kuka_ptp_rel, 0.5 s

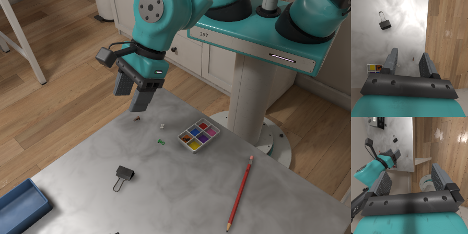R joints -9 8 112 -5 30 -162, 568 -252 298, 51 33 -79, -7 -90 -42, 94. L joints -26 44 108 -75 19 -109, 678 -59 109, 48 -18 -86, -35 -94 0, 52. Camera 1003 273 546, -55 -38 -74, -53 85 -4

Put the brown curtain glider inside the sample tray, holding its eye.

L: PTP_REL {A1 1.53, A2 3.49, A3 1.48, A4 -18.22, A5 -2.65, A6 14.96}
